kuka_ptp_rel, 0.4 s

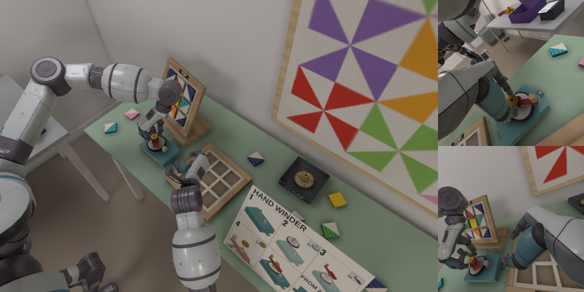R joints 87 41 -41 122 59 -61 82, 713 17 180, -3 82 -57, 100 3 0, 28, tips 21 24 153, 22 91 155, 9 54 92. L joints -34 139 65 90 128 -108 -139, 686 257 105, 1 0 -100, 100 -9 1, 17, tips 23 -31 153, 23 -83 154, 9 -55 79. Torso joints 292. Base. Camera 474 -546 1099, 33 47 -81, 80 -60 -2

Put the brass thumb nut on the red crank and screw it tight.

L: PTP_REL {A1 1.84, A2 -8.76, A3 -1.65, A4 2.09, A5 10.33, A6 20.50, A7 35.39}
L: GRIP(19.4)
L: SET_thumb({thumb_x -0.6, thumb_y 1.0, thumb_z 0.0})
L: SET_index({index_x -0.5, index_y -2.5, index_z 0.0})
L: SET_middle({middle_x 0.0, middle_y -0.1, middle_z 9.8})
